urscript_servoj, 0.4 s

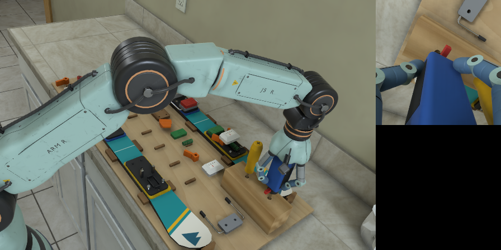R joints 23 37 60 3 75 -113, 564 -235 155, 1 0 -100, 1 100 0, 40, tips 0 -26 145, 25 14 146, -26 15 145. Torso joints 279. Base. Camera -21 -519 750, 53 58 -62, 80 -59 13
servoj([0.3992, 0.6416, 1.0518, 0.0554, 1.3148, -1.9724])
rq_move(183)
set_thumb([0.000, -0.026, 0.145])
set_index([0.025, 0.014, 0.146])
set_middle([-0.026, 0.015, 0.145])
set_torso([0.279])
set_base([0.000, 0.000, 0.0000])

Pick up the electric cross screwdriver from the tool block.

servoj([0.4027, 0.6289, 0.9566, 0.0551, 1.4216, -1.9699])
rq_move(210)
set_thumb([0.000, 0.012, 0.119])
set_index([-0.023, -0.013, 0.102])
set_middle([0.022, -0.012, 0.103])
